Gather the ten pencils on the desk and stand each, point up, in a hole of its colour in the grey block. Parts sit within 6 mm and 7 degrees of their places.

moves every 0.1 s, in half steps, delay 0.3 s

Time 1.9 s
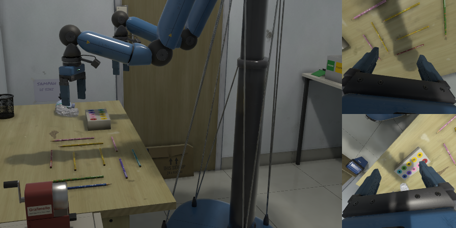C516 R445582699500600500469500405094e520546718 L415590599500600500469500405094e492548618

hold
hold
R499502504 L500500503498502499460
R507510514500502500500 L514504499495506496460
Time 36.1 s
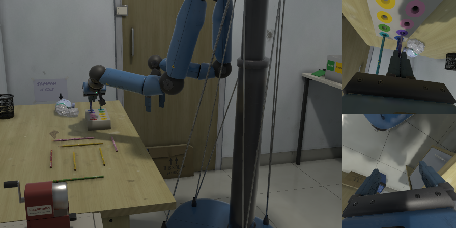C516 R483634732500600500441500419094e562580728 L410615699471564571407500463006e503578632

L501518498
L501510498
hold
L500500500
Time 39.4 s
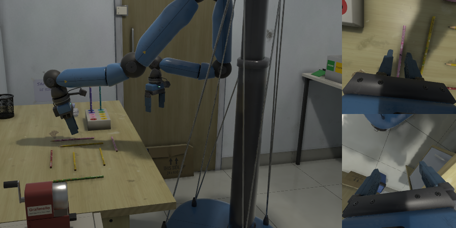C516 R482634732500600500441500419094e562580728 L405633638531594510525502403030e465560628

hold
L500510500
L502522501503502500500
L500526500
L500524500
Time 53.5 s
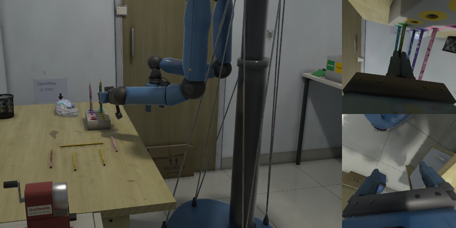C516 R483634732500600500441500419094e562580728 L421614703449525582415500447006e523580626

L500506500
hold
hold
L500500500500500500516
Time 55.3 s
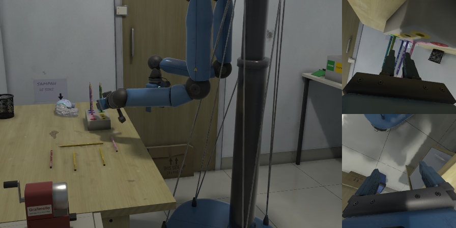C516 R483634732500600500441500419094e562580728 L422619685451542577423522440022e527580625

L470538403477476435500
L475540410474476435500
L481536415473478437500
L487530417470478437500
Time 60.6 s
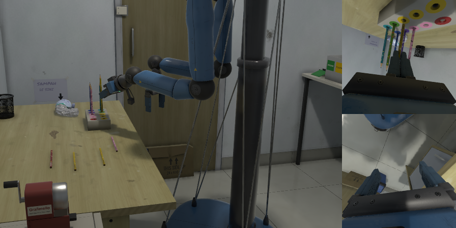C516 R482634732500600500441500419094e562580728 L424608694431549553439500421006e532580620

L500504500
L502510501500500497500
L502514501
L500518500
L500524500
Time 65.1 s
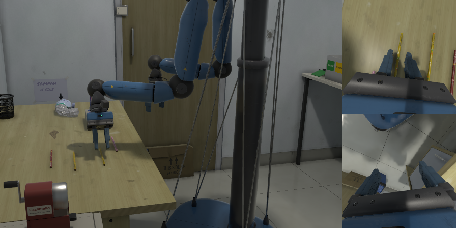C516 R483634732500600500441500419094e562580728 L441632591515582445404500474030e512580625

L500512500
L500522500500498503500
L500526500
L500526500
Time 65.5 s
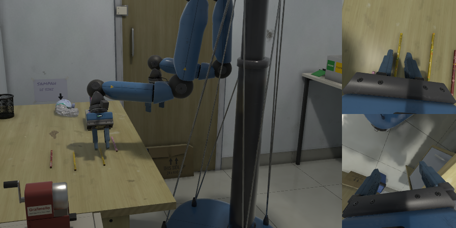C516 R483634732500600500441500419094e562580728 L441633591515582445404500474030e512580625

L500518500
L500510500500500500470
L500506500
hold
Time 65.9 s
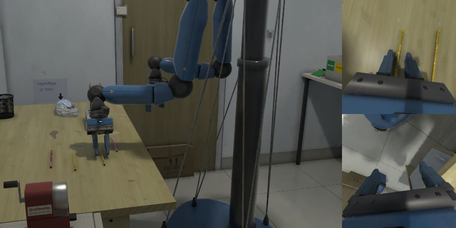C516 R483634732500600500441500419094e562580728 L441638591515582445404499473030e511580625

L500502500
hold
hold
hold
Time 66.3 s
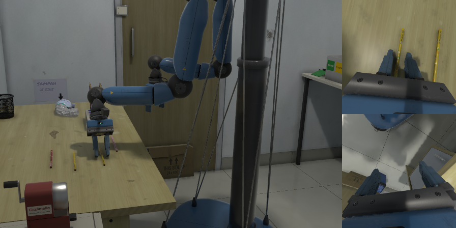C516 R483634732500600500441500419094e562580728 L441639591515582445404500473018e511580625

hold
hold
L499486504504500501500
L497472513509500502500
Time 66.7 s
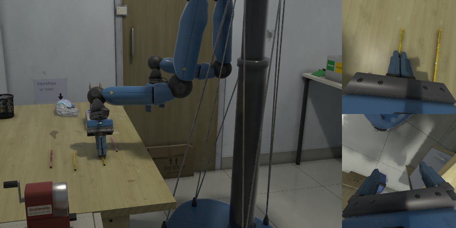C516 R483634732500600500441500419094e562580728 L441639591515582445404499473006e511580625

L494458534522500505500
L491452563535500509500
L486456593548502512500
L482464619556504514500
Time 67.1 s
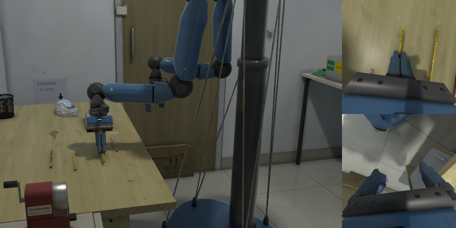C516 R482634732500600500441500419094e562580728 L440634595513587452404499473006e512580625

L480468631561502515500
L479470632564502515500
L479466632562502514500
L480460631559502514500
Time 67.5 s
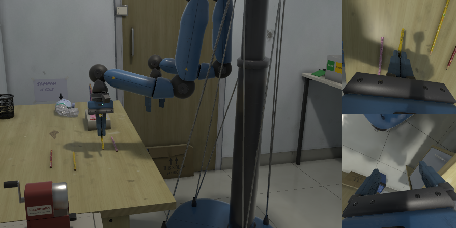C516 R483634732500600500441500419094e562580728 L436625619502599489403499474006e514580626

L481456629559504514500
L484454629558504513500
L483456630558504513500
L483462628559502514500
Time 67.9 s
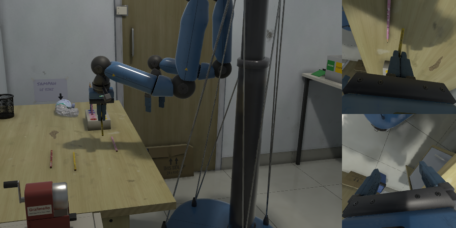C516 R483634732500600500441500419094e562580728 L431617647491594534403500476006e514580626

L484476613555502510500
L489492593546500508500
L491502566533500507500
L495508543522500505500
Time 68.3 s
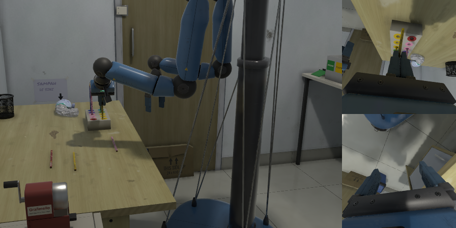C516 R483634732500600500441500419094e562580728 L428609674485571569402500479006e515580626

L497506521
L500504506503500500500
hold
hold
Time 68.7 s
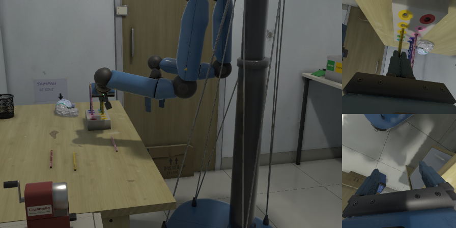C516 R483634732500600500441500419094e562580728 L426610685483557580402500479006e515580627

L498504499
L498508499
L500512500
L500516500
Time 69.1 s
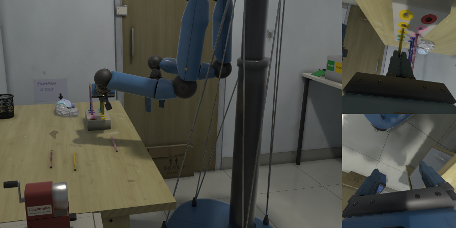C516 R483634732500600500441500419094e562580728 L426610685483557580402500479006e515580627

L501524498502500501500
L501530498
L500530500
L500528500
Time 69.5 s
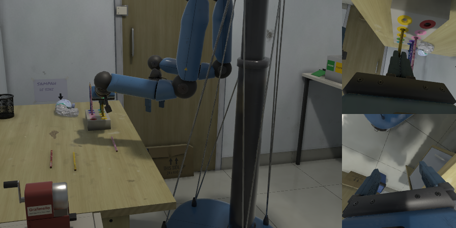C516 R483634732500600500441500419094e562580728 L426614685483557580402500479006e515580627

L500522500
L500514500
hold
hold
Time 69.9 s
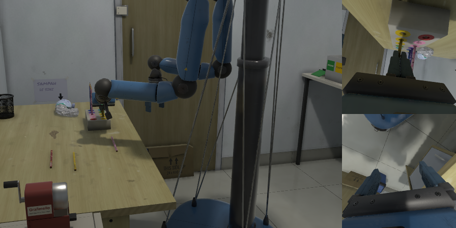C516 R483634732500600500441500419094e562580728 L426620685482557581402500479006e515580627

hold
L500500500500500500516
hold
hold
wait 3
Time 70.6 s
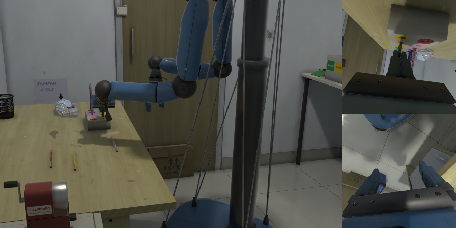C516 R483634732500600500441500419094e562580728 L426621685482557581402500479006e515580627

L502498491
L505494475498500499500
L510496461487500497500
L516506448468500494500
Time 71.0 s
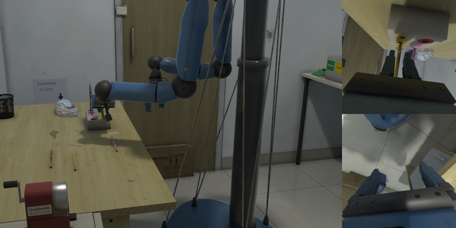C516 R483634732500600500441500419094e562580728 L426621684482557581402500479022e515580627

L520516433451500490500
L527522420441498486500
L530526413436498485508
L531526408435498484500
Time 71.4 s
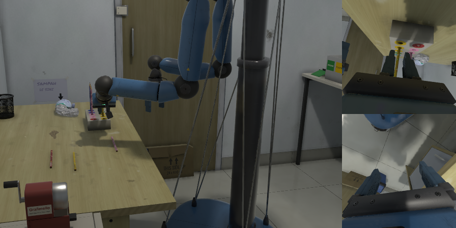C516 R483634732500600500441500419094e562580728 L429622672486574566402500479022e517580626

L533524407432498484500
L533520407432498484500
L533518410432498484500
L534516411432498484500
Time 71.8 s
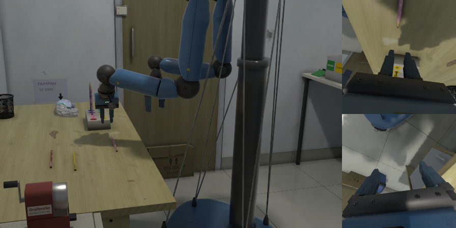C516 R483634732500600500441500419094e562580728 L436628652495597523403501477030e518580626

L531512418436498485500
L525508431445498487500
L519506450457498489500
L513504469470500492500
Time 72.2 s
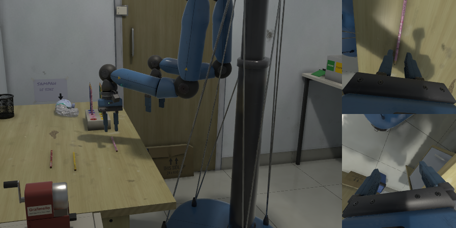C516 R483634732500600500441500419094e562580728 L444631633507597475403500474030e517580627

L507500482483500496500
hold
L501500498497500500500
hold
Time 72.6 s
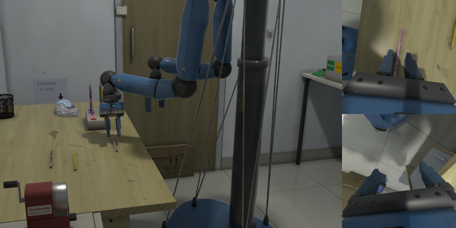C516 R482634732500600500441500419094e562580728 L447632625513587453404500473030e515580628

hold
hold
L500510500501500498500
L500522500
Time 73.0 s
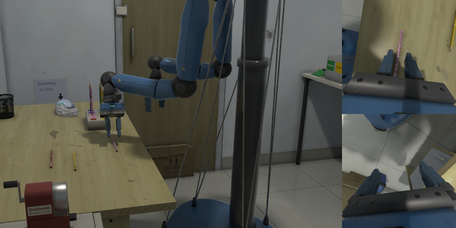C516 R483634732500600500441500419094e562580728 L447632625513586451404499473030e515580628

L499526502
L499526502
L500518500
L500510500502500501470
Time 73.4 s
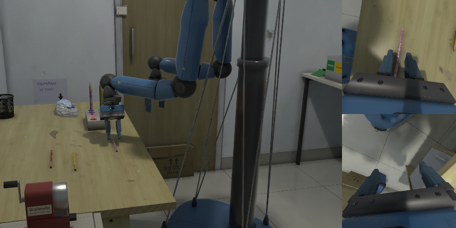C516 R483634732500600500441500419094e562580728 L447636625514587452404500473030e515580628

L500506500
hold
hold
hold
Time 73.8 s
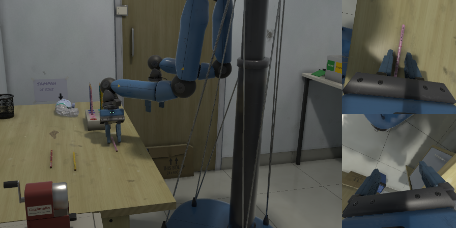C516 R483634732500600500441500419094e562580728 L447639625513587452404500473030e515580628

hold
hold
hold
hold
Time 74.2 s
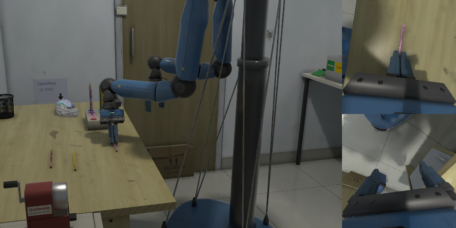C516 R483634732500600500441500419094e562580728 L447639625513587452404500473006e515580628

L500498500
L499484504504500501500
L495468512511500502500
L484450528527500505500
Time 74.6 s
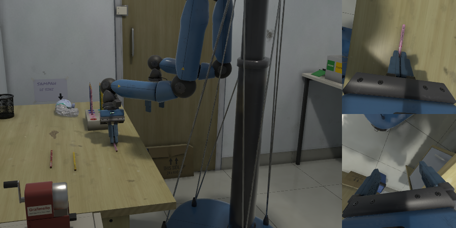C516 R483634732500600500441500419094e562580728 L447639625513587452404500473006e515580628

L471438549542502510500
L461438570555502513500
L452446583564502515500
L449452588568502516500
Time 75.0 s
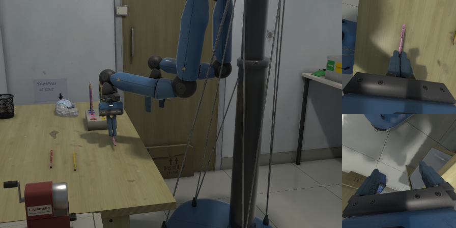C516 R483634732500600500441500419094e562580728 L443629632509595471403501474006e515580628

L449456590568502516500
L449456593568504516500
L449454593568504516500
L450456592571502516500
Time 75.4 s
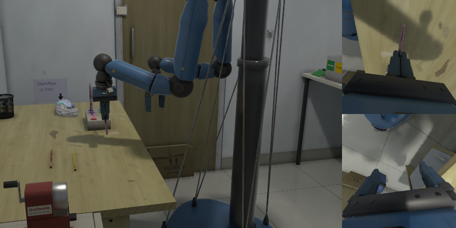C516 R483634732500600500441500419094e562580728 L432618651497598519403501476006e511580628

L451462587568500516500
L458476577561500515500
L465492565552500510500
L475504544539498507500
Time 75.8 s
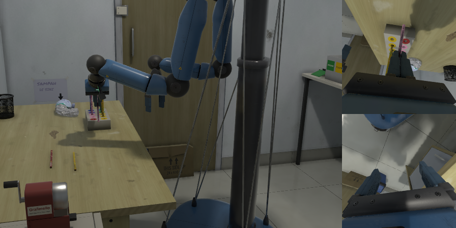C516 R483634732500600500441500419094e562580728 L421608671486575565402500479006e507579627

L484510528525498505500
L493508515513498503500
hold
L503502500500500500500
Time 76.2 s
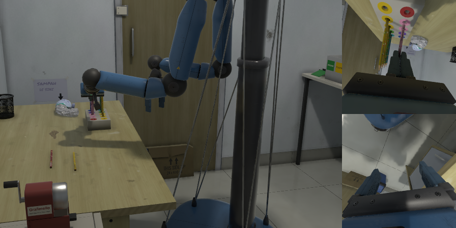C516 R482634732500600500441500419094e562580728 L415608681482551584402500479006e505579627

hold
hold
hold
hold
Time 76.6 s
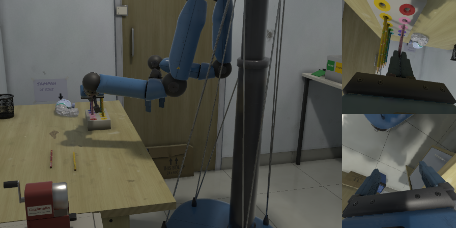C516 R483634732500600500441500419094e562580728 L415608682481549585402500479006e506579627

L500506500
L500510500
L500514500
L500518500
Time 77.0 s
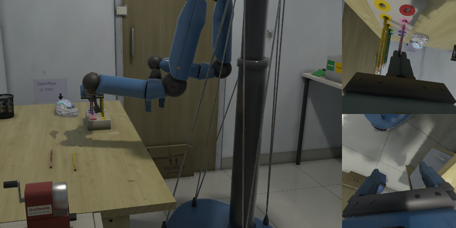C516 R483634732500600500441500419094e562580728 L415609682482549585402500479006e506579627

L500524500
L500528500
L500530500
L500528500
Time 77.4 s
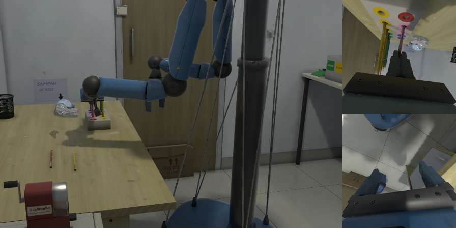C516 R483634732500600500441500419094e562580728 L415613682482549585402500479006e505579627

L500520500
L500514500
hold
L501502498
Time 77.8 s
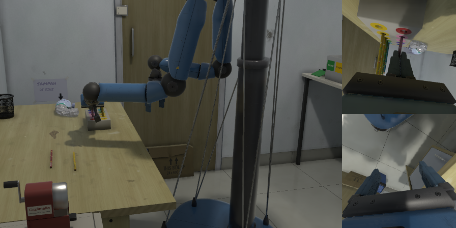C516 R483634732500600500441500419094e562580728 L415619682482549585402500479006e505579627

hold
hold
L500500500500500500516
hold
hold
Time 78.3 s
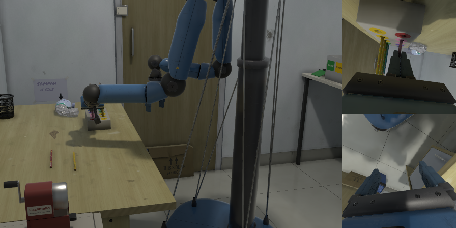C516 R483634732500600500441500419094e562580728 L415620682482549585402500479006e505579627

hold
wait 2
L501498498
L505496485
L507494467496500499500
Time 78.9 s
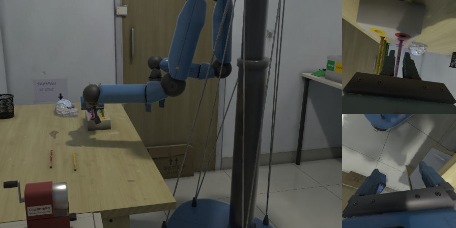C516 R483634732500600500441500419094e562580728 L415620682482549585402500479022e504579627

L507500440480500496500
L505508415462500492508
L502516391448500487500
L500522374441500486500
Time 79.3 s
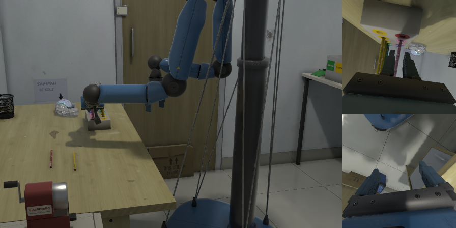C516 R482634732500600500441500419094e562580728 L416620676482553583402500479022e506579626

L500526365438498486500
L499526362436498485500
L499522362436498485500
L501522361436498485500
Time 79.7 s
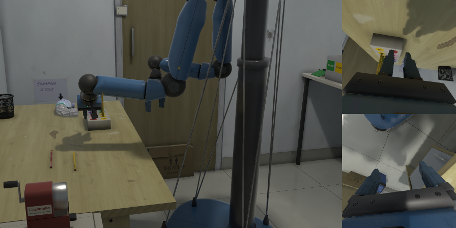C516 R483634732500600500441500419094e562580728 L417624651488582556402501478030e503578624

L501520361436498485500
L501516361435498484500
L501512361434498485500
L501510367435498484500
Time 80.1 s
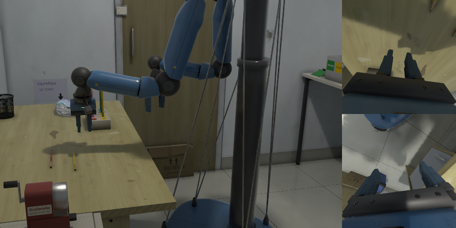C516 R483634732500600500441500419094e562580728 L417629621498599513403501476030e497577623

L502508384441498486500
L500504408449500488500
L501502438462500492500
L500498463475500495500
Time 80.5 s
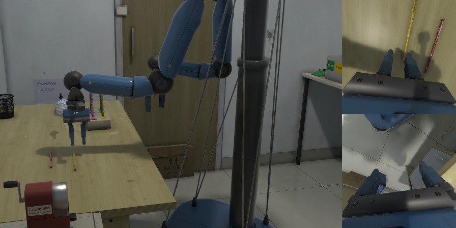C516 R483634732500600500441500419094e562580728 L418632592510594467404501474030e490574622

L502498483
hold
L500500500497500500500
hold
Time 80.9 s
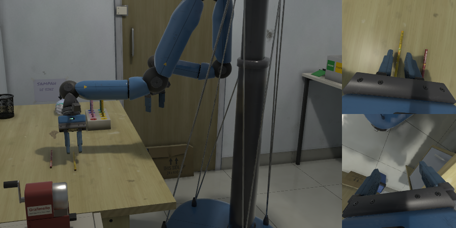C516 R482634732500600500441500419094e562580728 L418632580516582446404501473030e488573621

hold
L498510499502500501500
L498522499
L500526500
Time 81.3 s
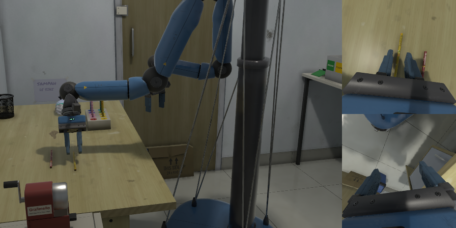C516 R483634732500600500441500419094e562580728 L418632580516582445404500473030e488573622

L499526502
L499518502
L500510500500500500470
hold
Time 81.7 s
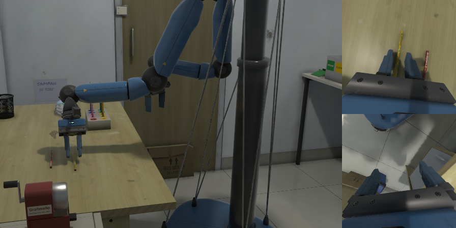C516 R483634732500600500441500419094e562580728 L418637579516582445404500473030e486573621

L500502500
L500502500
hold
hold
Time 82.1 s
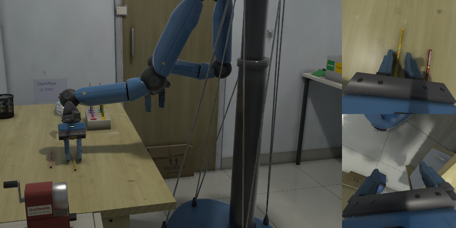C516 R483634732500600500441500419094e562580728 L418639579516582445404500473025e486573621

hold
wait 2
L502486504504500501500
L501470514510502501500
L501456538523504501500
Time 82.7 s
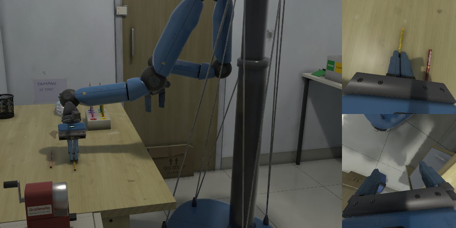C516 R483634732500600500441500419094e562580728 L418639579515582445404500473006e486573621

L504448566536506502500
L509454597550510503500
L511464620560512504500
L513472632564512502500
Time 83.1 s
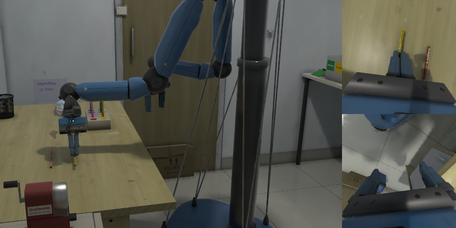C516 R482634732500600500441500419094e562580728 L418632586513589456403502475006e490574622

L512474637566512504500
L513470635564512505500
L514462634561512505500
L517456633560512504500
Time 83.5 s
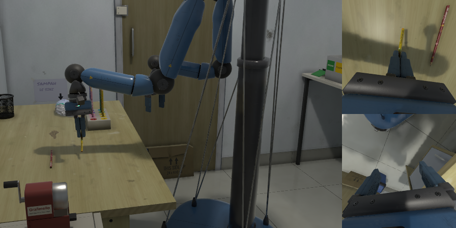C516 R483634732500600500441500419094e562580728 L420624612508600497401507486006e495576623

L519454635561514502500
L519456632561514502500
L517462628560512501500
L517474615554510502500
